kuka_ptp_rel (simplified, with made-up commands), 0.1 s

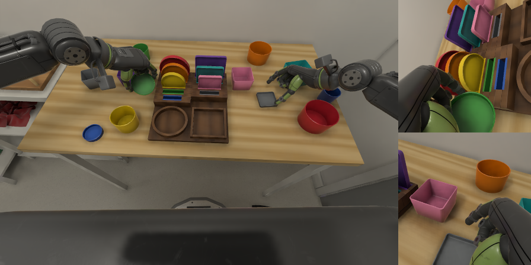R joints 49 71 -58 103 87 -39 31, 502 -265 54, -3 53 -85, 100 6 0, 55, tips 15 -1 124, 15 94 125, 6 44 74, -10 41 66, -21 39 60. L joints 89 59 -92 113 76 -47 2, 496 171 107, 19 6 -98, -58 81 -6, 46, tips 15 -5 125, 15 -88 126, 6 -44 63, -10 -41 57, -22 -41 52. Torso joints 405. Base. Head -1 61. Camera 88 -2 506, 49 -1 -87, -1 -100 0

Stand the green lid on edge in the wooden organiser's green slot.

R: PTP_REL {A1 -0.04, A2 -0.07, A3 -0.02, A4 -0.20, A5 0.12, A6 0.05, A7 -0.23}
L: PTP_REL {A1 -0.16, A2 -0.85, A3 -0.12, A4 2.69, A5 -6.18, A6 -0.19, A7 1.08}
L: GRIP(31.3)
